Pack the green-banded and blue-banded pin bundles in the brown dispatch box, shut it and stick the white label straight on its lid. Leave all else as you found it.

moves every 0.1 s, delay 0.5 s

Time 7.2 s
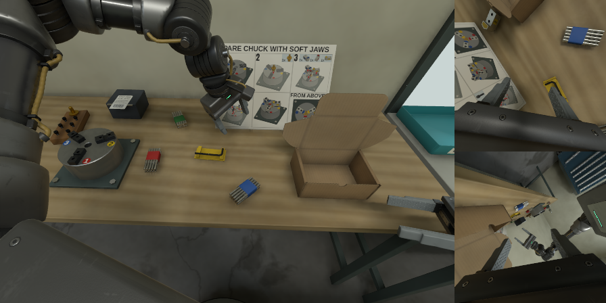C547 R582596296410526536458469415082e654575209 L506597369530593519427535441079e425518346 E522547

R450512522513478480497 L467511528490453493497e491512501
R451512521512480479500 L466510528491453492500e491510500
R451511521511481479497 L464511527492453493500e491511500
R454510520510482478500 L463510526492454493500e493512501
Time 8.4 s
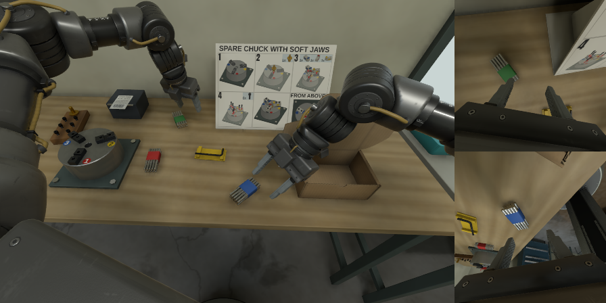C547 R521612325451586486553517417065e603551296 L466610406513596526594496467065e413534347 E522547

hold
L499500500
hold
hold
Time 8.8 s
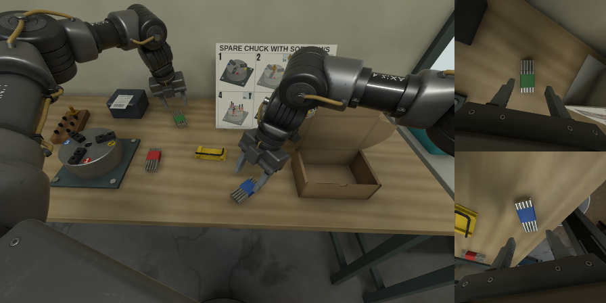C547 R513614329470595488564510424062e584539302 L452613415505597524596488525062e415538349 E522547

R499511501 L503511500500498500500
R499523502 L505522501500497500500
R498532503 L506532501500496500500
R498533504500500500490 L505532502500497500490
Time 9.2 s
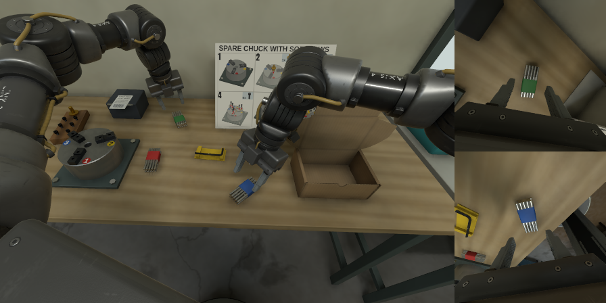C547 R513614329470595488564511424062e583539302 L449614417503597524592488537062e415539349 E522547

R498530503 L505530501
R498524501 L503523501
R499514500500500500500 L501514500
hold
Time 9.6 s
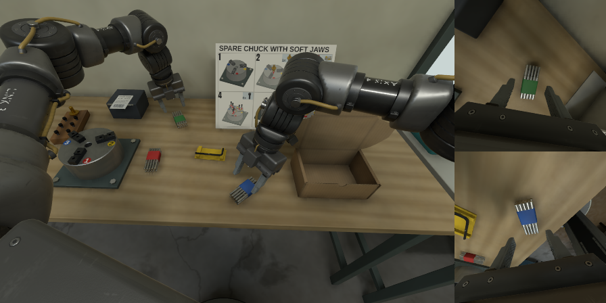C547 R512618330470595488564511424062e583542303 L450618417503597524591488539062e416541350 E522547

hold
R500499500500500500460 L500500500500500500460
R501499500500500500460 L500500500500500500460
R500499500500500500460 L500500500500500500460
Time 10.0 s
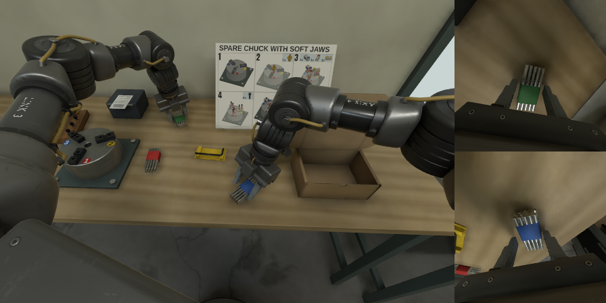C547 R511630331470595488564511424052e581550303 L452630417502597524590488541052e418548351 E522547

L500500500500500500490
R500499500 L500500500500500500490
L500500500500500500490
hold
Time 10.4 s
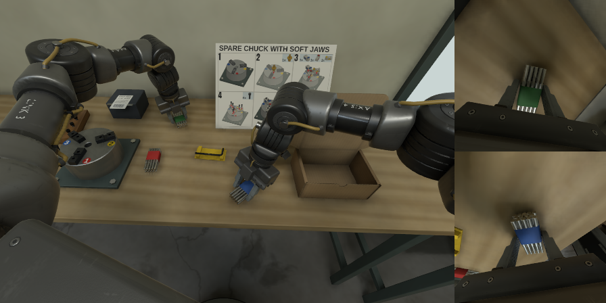C547 R511631331470595488564510424045e580551304 L452631417502597524590488541046e418549351 E522547

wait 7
R502487499502500500500
R505475499504502500500 L500498499
R512470501510506499500 L501489497500501499500
R519472501516511499500 L504478493501505499500e489486496
R526472501520515501500 L515472481503515497500e476480491
R531470500520518503500 L527471467505525495500e468483488
R537470500517522507500 L535475458505530494500
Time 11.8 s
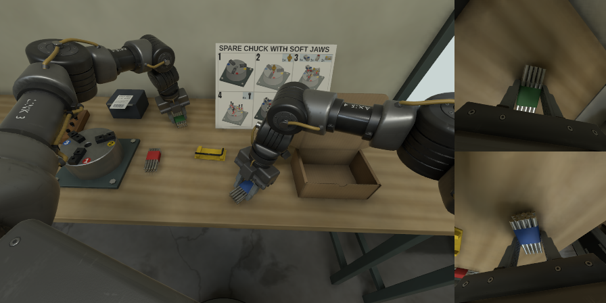C547 R511630331470595488564511424041e581550303 L452631417502597524590488541042e418549351 E522547

R541470501514526511500 L537477458505529495500
R547471502510530514500 L539481458505528496500
R552472502506533517500e553499463 L541481459505526496500
R554475502502536519500e546496462 L541481459505523497500
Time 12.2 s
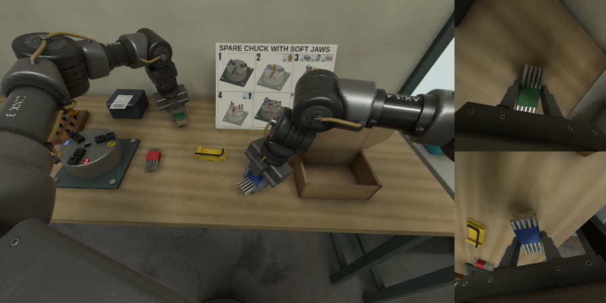C547 R518619331471595511553525419041e594544299 L454626414506597525593486533042e414545349 E522547

R554480503498539520500 L540481459505522498500
R551486504494540519500 L541482459506522499500e508489502
R549491505492541519500 L542483460505521499500e513488504
R545497506490541517500 L543485461505520499500e519489506
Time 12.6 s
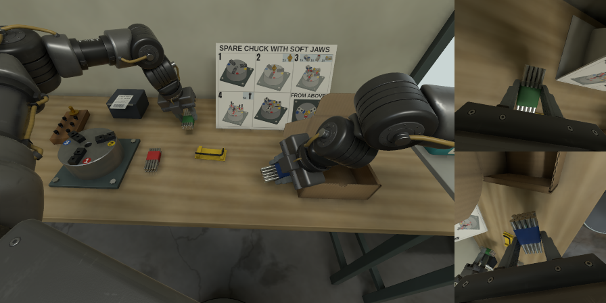C547 R535607332468586541518548414041e615542288 L468617398523594526597479493042e404542345 E522547

R542502506489541515500 L543486462504520499500e524490507
R538506507488540514500 L544486462505520500500
R533510507487539512500e495487503 L543487463505519500500
R529514507487538511500e490485508 L543488465505518500500
